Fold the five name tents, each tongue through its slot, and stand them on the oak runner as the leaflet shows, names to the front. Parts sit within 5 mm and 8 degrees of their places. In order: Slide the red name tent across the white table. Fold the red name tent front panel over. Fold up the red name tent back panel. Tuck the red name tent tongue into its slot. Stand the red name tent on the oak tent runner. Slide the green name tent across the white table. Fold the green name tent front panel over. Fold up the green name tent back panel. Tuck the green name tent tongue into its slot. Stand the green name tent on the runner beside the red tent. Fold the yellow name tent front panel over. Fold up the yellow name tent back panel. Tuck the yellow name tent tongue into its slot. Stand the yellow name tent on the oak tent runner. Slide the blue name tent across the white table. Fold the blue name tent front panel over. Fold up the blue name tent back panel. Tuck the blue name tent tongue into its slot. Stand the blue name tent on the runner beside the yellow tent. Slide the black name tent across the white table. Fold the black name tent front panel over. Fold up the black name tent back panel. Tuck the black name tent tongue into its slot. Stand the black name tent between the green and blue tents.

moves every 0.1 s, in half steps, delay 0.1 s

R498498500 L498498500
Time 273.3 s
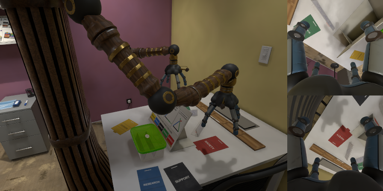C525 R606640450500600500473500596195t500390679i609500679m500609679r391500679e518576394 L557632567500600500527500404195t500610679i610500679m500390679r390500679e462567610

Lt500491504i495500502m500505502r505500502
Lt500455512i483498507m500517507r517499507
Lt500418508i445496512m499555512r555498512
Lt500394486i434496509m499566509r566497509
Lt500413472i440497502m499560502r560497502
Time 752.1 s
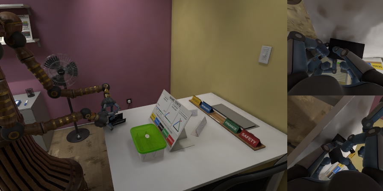C525 R426703547546570554569433528017t500497680i535500632m500534632r466500632e313640443 L423695562520573435527560576016t500500679i535500632m500465632r466500632e313634566

R500496500t500494503 L478510537497494503500
R502492501t500496502 L491504520498486508500
R503490499t500496502 L496500511497484510500
R504490499 L498498508497482510500
R504488499t500505498 L498498506497482510500
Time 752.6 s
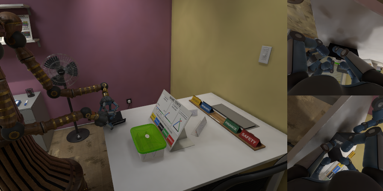C525 R426702547546570554569433528022t500493682i535500632m500534632r466500632e314640443 L419697570523573435515563576016t500501679i535500632m500465632r466500632e311634567

R504488501t500507497 L501498503498484508500
R504488501t500506497 L502498501498484508500
R501488498 L502500501497482510500
R488492484502498501500 L503500503497482510500
R473496473502494501500 L503498503496482507500
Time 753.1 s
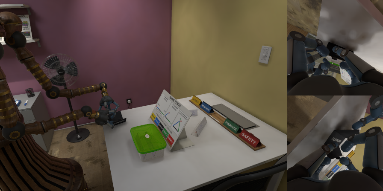C525 R427699547546570555569433528015t500500679i535500632m500534632r466500632e313640442 L420697571527573438496566575016t500501679i535500632m500465632r466500632e309635567

R468496469504494501500 L502498501496482507500
R470494468504494501500 L502498501498484508500
R486492466504494501500 L504498501498484508500
R503490465506494502500 L504498501498482508500
R511490466506494502500 L504498501497482510500
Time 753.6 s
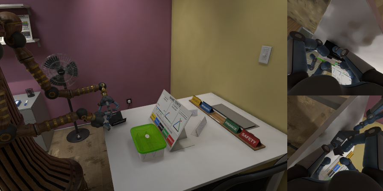C525 R421697538542569559568433530015t500500679i535500632m500534632r466500632e306639437 L421697572531574440479567571016t500501679i535500632m500465632r466500632e307636566

R513490466504494501500 L504498501497484510500
R522490471504494501500 L504500501496484507500
R533490477504494501500 L503500503496482507500
R536492480503494503500 L503498503498482508500
R537494482503494503500 L503498503498482508500
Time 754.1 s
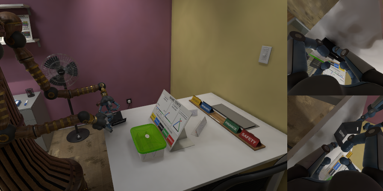C525 R427695530537567564567433531015t500500679i535500632m500534632r466500632e309639438 L423697573535575443462567564016t500501679i535500632m500465632r466500632e306636565

R542494492504494501500 L503498503497484510500
R545496504504494501500 L504498501497484510500
R547496511504494501500 L504498501498482508500
R546496513504494501500 L504498501496482507500
R543496516504494501500 L504498501496484507500
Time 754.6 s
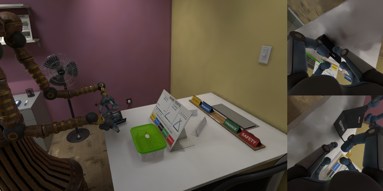C525 R440694530532565569566433533015t500500679i535500632m500534632r466500632e322640445 L424697573538576447446564554016t500501679i535500632m500465632r466500632e304636564

R538498520504494501500 L504498501498484508500
R534498524504494501500 L504498501498482508500
R533498521504496501500 L504498501498484508500
R521498513502498501500 L502500501498490506500
hold
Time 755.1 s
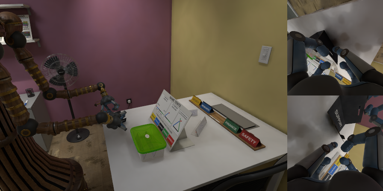C525 R450694536527562573566432533015t500500679i535500632m500534632r466500632e333639451 L426697574540578451433561543016t500501679i535500632m500465632r466500632e304636564

hold
hold
hold
hold
R498502506495468488500 L498498499497488503500
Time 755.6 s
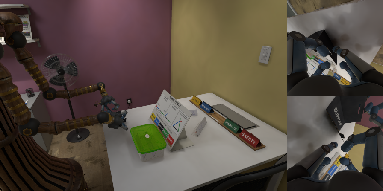C525 R450694536527562573565432533015t500500679i535500632m500534632r466500632e333639451 L426697574540578451433561543016t500501679i535500632m500465632r466500632e304636564

R499502510490436478500 L499496497493474508500
R500500513490424474500 L499496496493470510500
R496502513489418469500 L499496496493470510500
R492502512488412465500 L499496496492470512500
R489500513487406462500 L500496494490468512500
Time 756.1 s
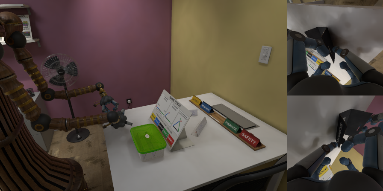C525 R449695539495566575515427566015t500500679i535500632m500534632r466500632e354635460 L426697573544579457420556521016t500501679i535500632m500465632r466500632e299638563

R489498515487406462500 L501494492490468512500
R488492519489438475500 L504492489494480506500
R481488526494476492500 L510488480499492502500
R476490528 L512488476
R478492529 L512490476
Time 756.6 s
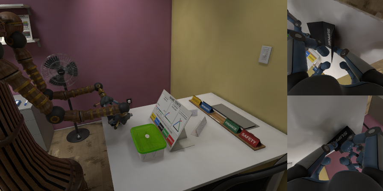C525 R444695545473576560462435565015t500500679i535500632m500534632r466500632e365630466 L428695570546580461414551502016t500501679i535500632m500465632r466500632e298638562

R483500526 L511496478t500499500
R485504522 L510498480
R486506519 L509500484
R490508512 L506502487
R494504505 L502502494
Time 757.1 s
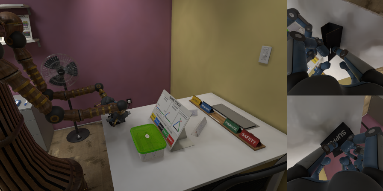C525 R440696551473576560462435566015t500500679i535500632m500534632r466500632e364630467 L431695565546580461414551502015t500500679i535500632m500465632r466500632e299638561

R497500501
Lt500501500
hold
hold
R497500501 L501500496
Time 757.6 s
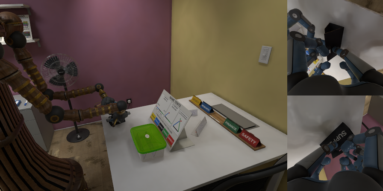C525 R440696551473576560462435565015t500500679i535500632m500534632r466500632e364630467 L432695564546580461414551502015t500500678i535500632m500465632r466500632e299638561

Rt500501500 L502502492
R497500501 L502502494
hold
Rt500499500
hold
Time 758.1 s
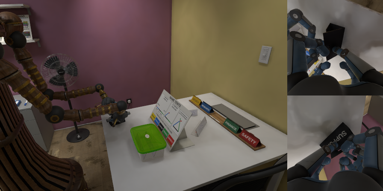C525 R440696552473576560462435565013t500501679i535500632m500534632r466500632e364630468 L432695564546580461414551502015t500500678i535500632m500465632r466500632e300638561

Lt500500501
hold
L499500497
hold
L499502496t500501500
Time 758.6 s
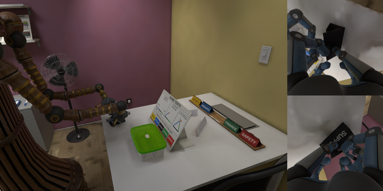C525 R440696552473576560462435565014t500500678i535500632m500534632r466500632e364630468 L432696563546580461414551502015t500500679i535500632m500465632r466500632e300638561

hold
L501500496t500504501
Rt500499501 L501502496t500502500
L501502496t500501500
R497500501 L499502496
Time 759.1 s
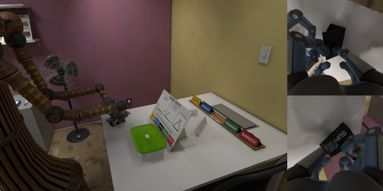C525 R440696552473576560462435565015t500500679i535500632m500534632r466500632e364630468 L433696563546580461414551502016t500501679i535500632m500465632r466500632e300637561

L499502497
R496500501 L499502497t500499500
Lt500499500
R496502501 L501500498
Lt500501501
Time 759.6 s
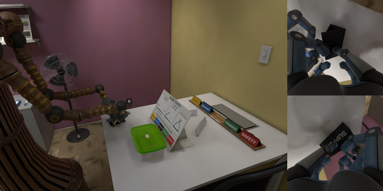C525 R440696552473576560462435566015t500500679i535500632m500534632r466500632e364630468 L433697562546580461414551502015t500500678i535500632m500465632r466500632e300637560

R499496497 L496494505
R502492492 L490488512
R510486480t500500499 L485486522
R519486468 L480488531
R529498455 L472500543t500499499
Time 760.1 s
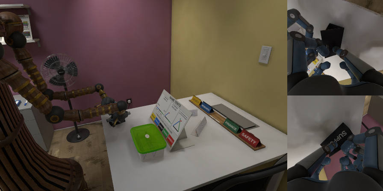C525 R442695549473576560462435566015t500500679i535500632m500534632r466500632e365630466 L431695566546580461414551502016t500501679i535500632m500465632r466500632e298638561

R532512447 L468514549
R520512462t500500501 L476512534
hold
R500498500
hold
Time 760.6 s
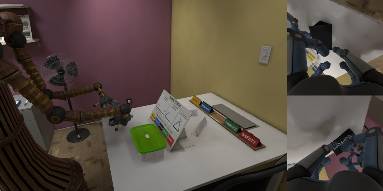C525 R447697540473575560462434565015t500500679i535500632m500534632r466500632e368629465 L426697574546580461414551502015t500500678i535500632m500465632r466500632e296638562

R498496499 L498496499
R498476499 L500476500
R501452498 L501452498499500502500
R505440485 L504442489503492509500
R513438464 L511446478507480519500
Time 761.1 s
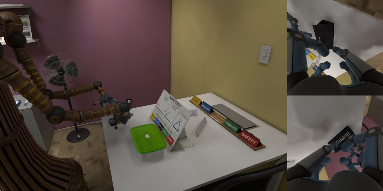C525 R447690540474576560462435566015t500500679i535500632m500534632r466500632e367629464 L426690574545581462413549501015t500500678i535500632m500465632r466500632e297638562

R526444439 L519462468510472526500e546492481
R536454419 L524476464512468533500
R539458412 L523484459512466535500
R539458410 L524484464514466534500
R537456409 L524484464514466534500
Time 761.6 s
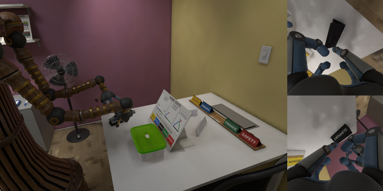C525 R455677522474576560462435566015t500500679i535500632m500534632r466500632e370628460 L430683567531593480406528481015t500500678i535500632m500465632r466500632e308636557

R535458415 L522484463514464536500
R523472447 L522484463514464536500
R506490481 L524484466512468533500
L513488479508480521500
L502494494
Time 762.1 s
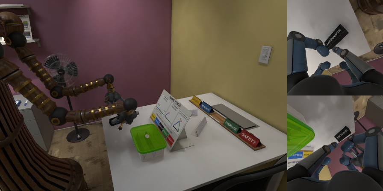C525 R462669505473575560462434565015t500500679i535500632m500534632r466500632e376626456 L437679557502600499413501451015t500500678i535500632m500465632r466500632e333624549

hold
hold
hold
hold
hold
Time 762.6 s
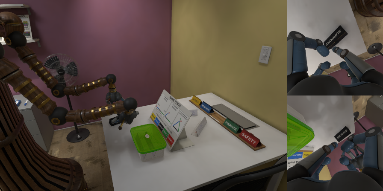C525 R462669505473575560462435565015t500500679i535500632m500534632r466500632e377626456 L437679556500600500414500450015t500500678i535500632m500465632r466500632e333624548

hold
hold
Lt500505502i501500503m500499503r499500503
Lt500529510i509500522m500491522r490500522
Lt500567512i536500543m500464543r463500543
Lt500589501i563500540m500437540r436500540
